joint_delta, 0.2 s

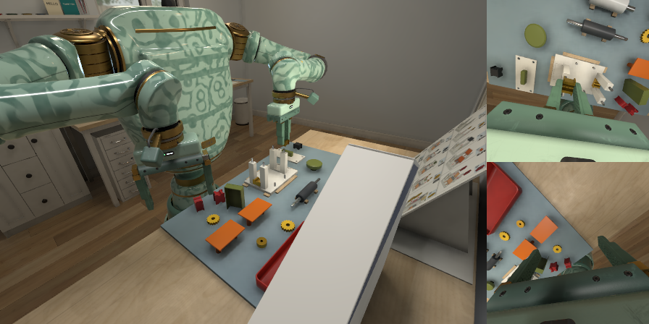R joints 84 63 -86 134 114 -107 135, 351 -241 171, 1 1 -100, -50 -87 -1, 110. L joints 70 43 -76 132 114 -123 130, 343 150 149, 1 0 -100, 3 -100 0, 21. Torso joints 327. Base. Camera 712 -423 450, -61 63 -49, 74 67 -7

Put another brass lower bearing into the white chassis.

L494512487534494504513479 B500500500
